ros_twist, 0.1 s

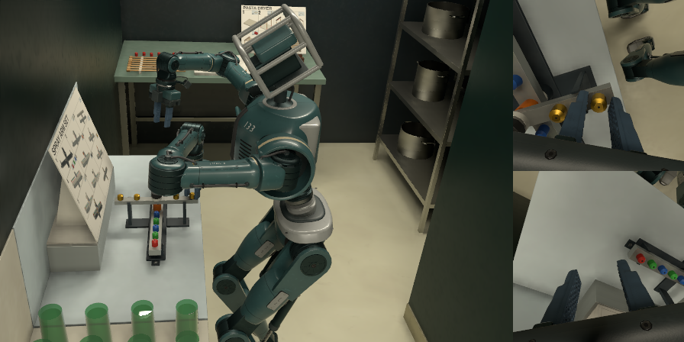R 382 -301 216, 12 11 -99, -68 73 0, 44. L 283 9 114, 0 0 -100, -86 51 0, 25. Base. Camera 311 1460 1043, -13 -86 -50, -99 12 6

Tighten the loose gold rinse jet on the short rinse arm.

right_twist: {linear: {x: 0.000, y: 0.000, z: 0.000}, angular: {x: 0.00, y: 0.00, z: 0.00}}
right_gripper: {position: 0.044}
left_twist: {linear: {x: 0.000, y: 0.000, z: 0.000}, angular: {x: 0.00, y: 0.00, z: 0.00}}
left_gripper: {position: 0.025}
cmd_vel: {linear: {x: 0.000, y: 0.000}, angular: {z: 0.00}}
